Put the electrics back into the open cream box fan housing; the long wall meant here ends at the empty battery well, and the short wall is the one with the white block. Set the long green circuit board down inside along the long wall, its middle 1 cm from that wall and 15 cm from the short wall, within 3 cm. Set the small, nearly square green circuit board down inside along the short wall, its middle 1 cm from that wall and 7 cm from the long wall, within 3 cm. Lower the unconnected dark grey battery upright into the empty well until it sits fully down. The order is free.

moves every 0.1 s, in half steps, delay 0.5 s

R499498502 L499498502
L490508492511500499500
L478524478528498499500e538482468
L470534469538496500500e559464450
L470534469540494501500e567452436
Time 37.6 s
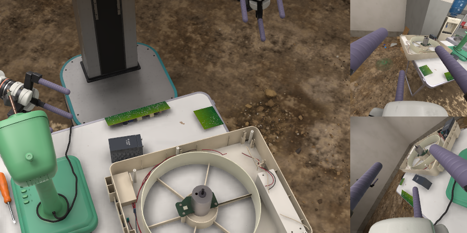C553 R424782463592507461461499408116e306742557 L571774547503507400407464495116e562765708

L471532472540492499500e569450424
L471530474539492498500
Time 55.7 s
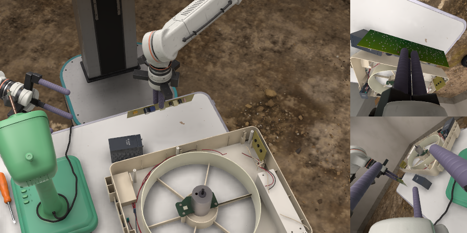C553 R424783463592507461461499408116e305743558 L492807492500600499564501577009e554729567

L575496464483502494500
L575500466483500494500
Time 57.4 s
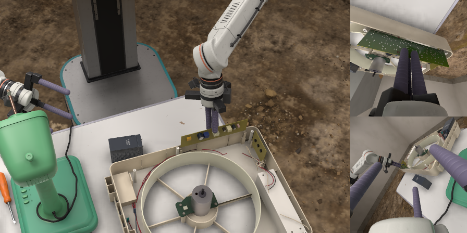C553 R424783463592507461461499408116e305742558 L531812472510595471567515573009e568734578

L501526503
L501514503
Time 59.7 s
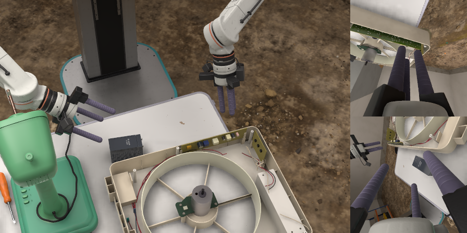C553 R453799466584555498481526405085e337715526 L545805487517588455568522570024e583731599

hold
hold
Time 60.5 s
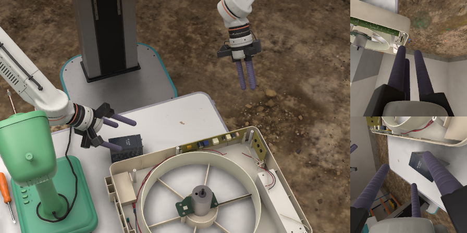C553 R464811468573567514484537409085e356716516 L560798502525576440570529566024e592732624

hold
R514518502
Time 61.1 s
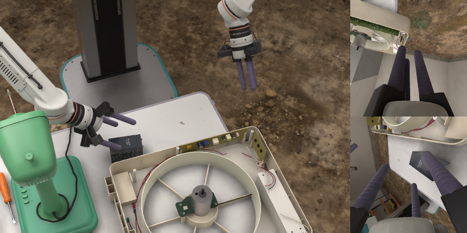C553 R464811469573567514484537408085e356715516 L560797502525577441570529566024e592732624

R501530503500500500460
R499518504
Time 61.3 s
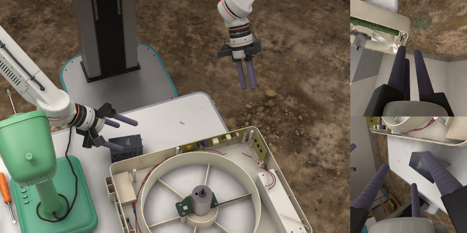C553 R466814469573567514484537408085e357716515 L560797502525576440570529566024e592732624

hold
hold
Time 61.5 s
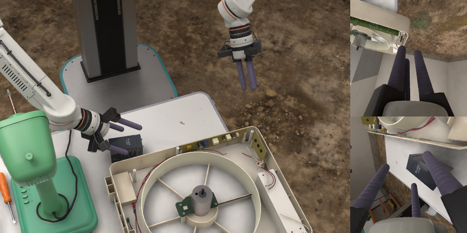C553 R468819469573567515484537409085e360719513 L560797502525577441570529566024e592732624

R497492501
R497460501
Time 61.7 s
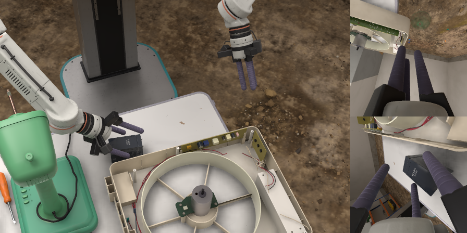C553 R469823469573567515484537409085e362722512 L560797502525577441570529566024e592732624

R500424500498502499500e487460513
R501406498498504499500e486452516
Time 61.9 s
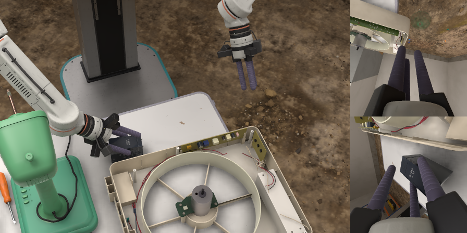C553 R469825469573567515484537409056e362723512 L560797502525576441570529566024e592732624

R500410494500508500500
R500428481500520500500
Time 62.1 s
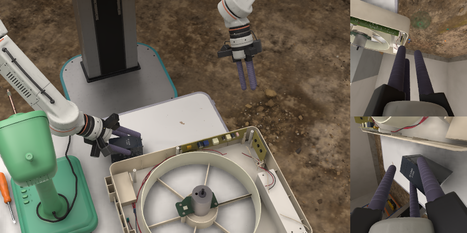C553 R469825469573567515484537409056e362723512 L560797502525576441570529566024e592732624

R502450467500534500500
R500470454501548498500
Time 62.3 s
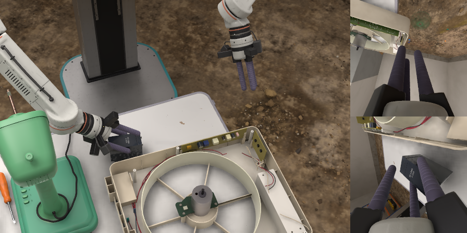C553 R469820469573567515484537409056e362721512 L560798501525577441570529566024e592732624

R499480445501558498500
R498486442500562500500
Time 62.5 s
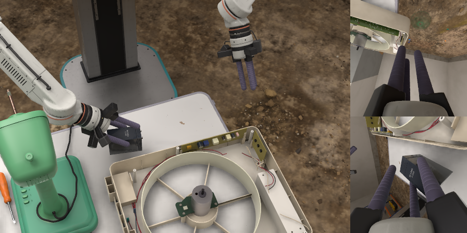C553 R469810469573567513482537409056e359716514 L560797502525576440570529566024e592732624

R497488440499564502500
R497488440499564502500
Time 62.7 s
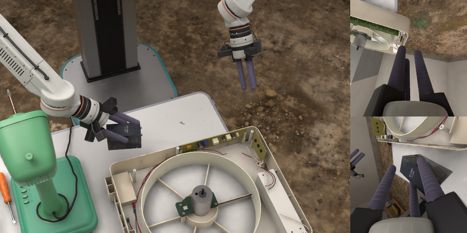C553 R469804466574567505473537411056e358710517 L560797502525576440570529566024e592732625

R494486441500564500500
R492486442500564500500
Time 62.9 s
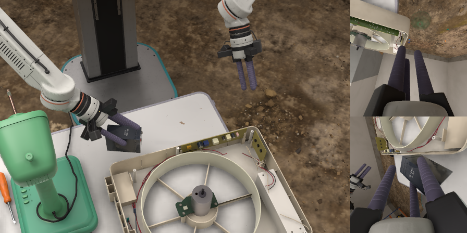C553 R469802460574567491456538419056e358706518 L560797502525577441570529566024e592732624

R491488444500564500500e605470507
R490488446498562499500e602486504
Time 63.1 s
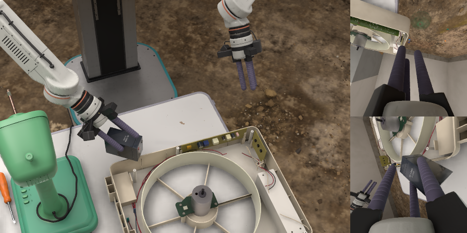C553 R469801453569567473437538432056e361701520 L560797502525577441570529566024e592732624

R490496453500556500500e602496504
R494510468500540500500
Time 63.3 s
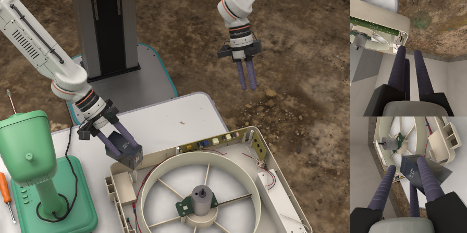C553 R469800446560567457422537449056e368695520 L560797502525577441570529566024e592732624

R496524488500520500500
R497520497
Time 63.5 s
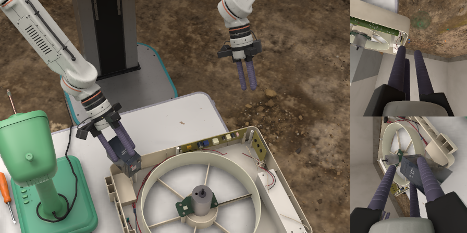C553 R468800439548567444412537470056e379690521 L560797502525577441570529566024e592732624

R496504499498502499500
hold
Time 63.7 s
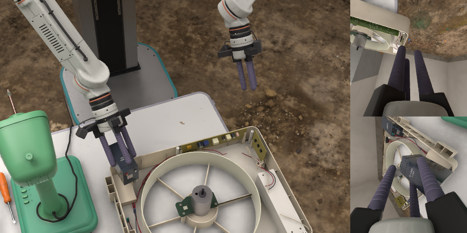C553 R467799433534567434408537490056e389688522 L560797502525577441570529566024e592732624

R499494504500500500500
hold
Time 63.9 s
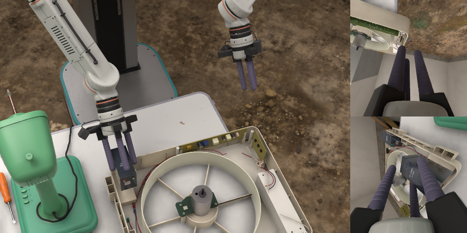C553 R467802431525567430407537502056e397689522 L560798502525577441570529566024e592732624

hold
hold
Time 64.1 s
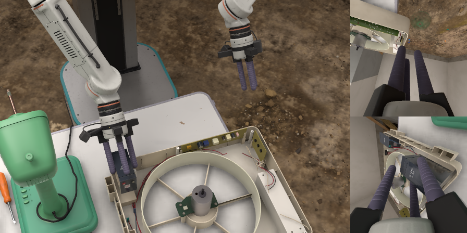C553 R467804430524567430407537504056e398691521 L560798502525577441570529566024e592732625

hold
hold
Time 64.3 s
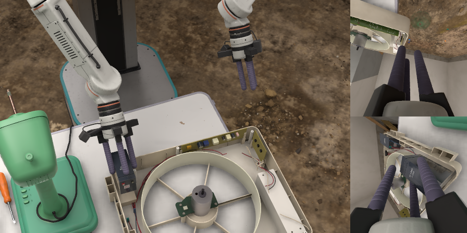C553 R466804430524567429407537504056e398691521 L560797502525576441570529566024e592732625

hold
hold
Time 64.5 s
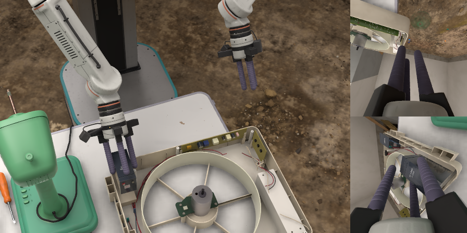C553 R467804430524567430407537504056e399691521 L560797502525577441570529566024e592732625

R493506502
R492518499
R490520499
R491516501
R495514503
R497516503
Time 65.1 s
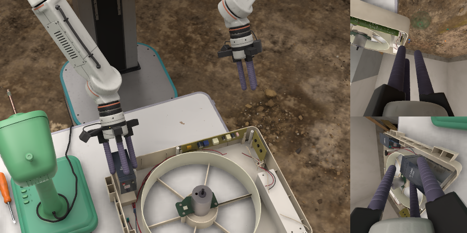C553 R467804430524567430407537504056e399691521 L560797502525577441570529566024e592732625

R497518503
R497518503
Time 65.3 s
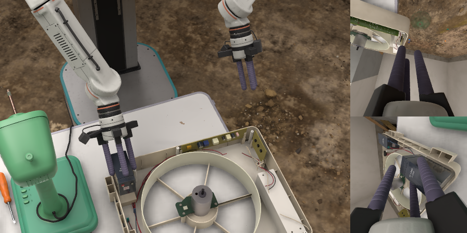C553 R466807429524567429407537504056e398693519 L560797502525577441570529566024e592732625

R497522503e512522489
R497520503
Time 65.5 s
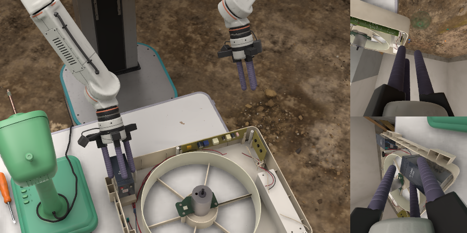C553 R465809429524567430407537504056e397695518 L560798501525577441570529566024e592732624

R497510503
hold
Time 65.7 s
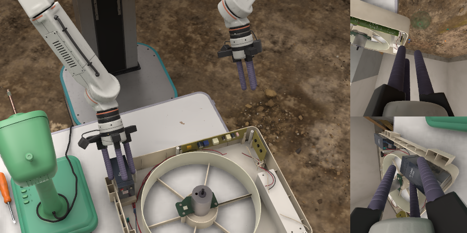C553 R465812429524567430407537504056e397697517 L560797502525577441570529566024e592732625

hold
R497500501500500500514
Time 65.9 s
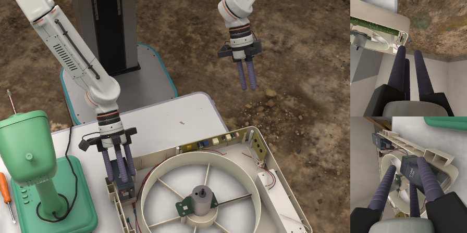C553 R465815429524567430407537504056e397700516 L560797502525577441570529566024e592732625

hold
hold
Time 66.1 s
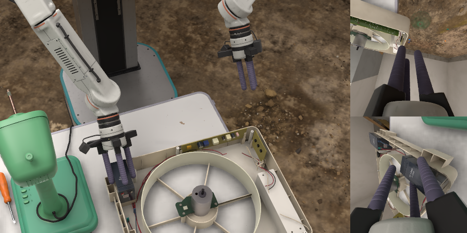C553 R465818429524567430407537504056e397702515 L560797502525576441570529566024e592732624

hold
R495486509
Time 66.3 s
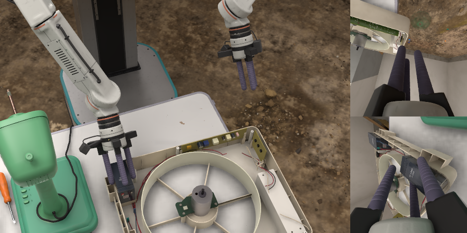C553 R465818429524567430407538504056e397702515 L560797502525576441570529566024e592732624

R492460518
R487442532
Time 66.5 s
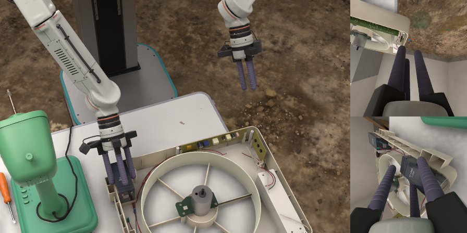C553 R465818429524567429407538504060e397702515 L560797502525576440570529566024e592732624

R484438543e490444530
R478440554
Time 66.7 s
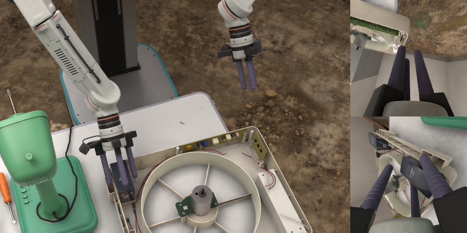C553 R465818429524567429407538504070e397702515 L560797502525576440570529566024e592732624

R472440565
R476454555
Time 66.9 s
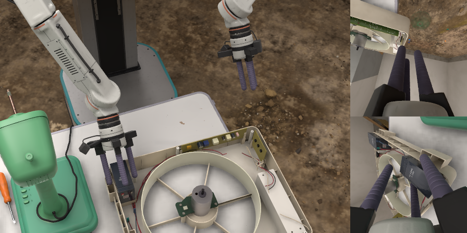C553 R465817429524567430407537504070e397701515 L560798502525577441570529566024e592732624

R487480527
hold
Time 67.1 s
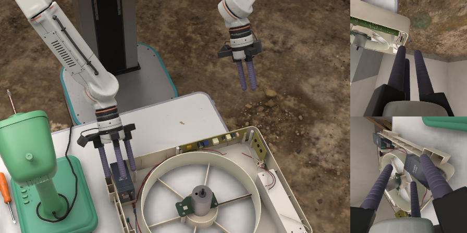C553 R464811433524567429407538504070e394695518 L560797502525577441570529566024e592732624

hold
hold
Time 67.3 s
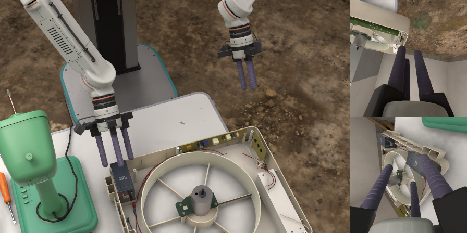C553 R462804438524566429407538503070e392688522 L560797502525576440570529566024e592732624

hold
hold
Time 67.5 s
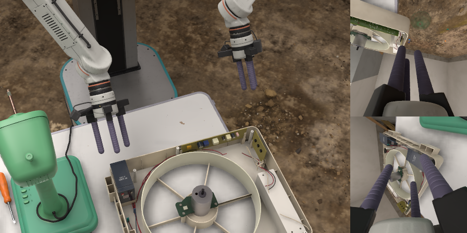C553 R459798445524566429407538503070e388683526 L560797502525576440570529566024e592732624

hold
hold
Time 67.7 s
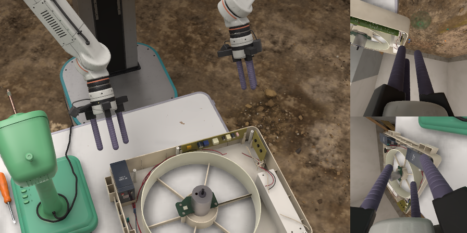C553 R459798446524567429407538504070e388682526 L560797502525576440570529566024e592732624

hold
hold
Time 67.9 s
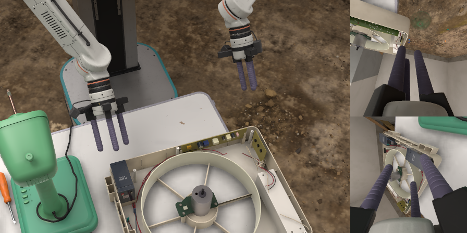C553 R459798445524567430407537504070e388682526 L560798502525577441570529566024e592732624

hold
hold
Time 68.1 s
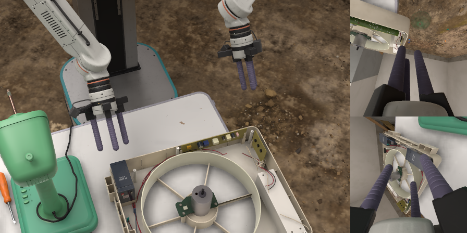C553 R459798445524567430407537504070e388682526 L560797502525576440570529566024e592732624

hold
hold
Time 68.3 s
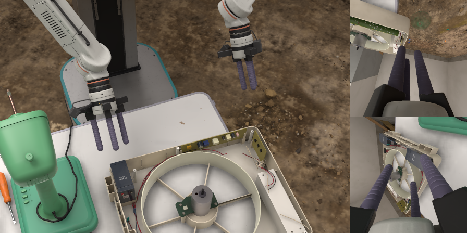C553 R459798445524567430407537504070e388682526 L560797502525576440570529566024e592732624

hold
hold
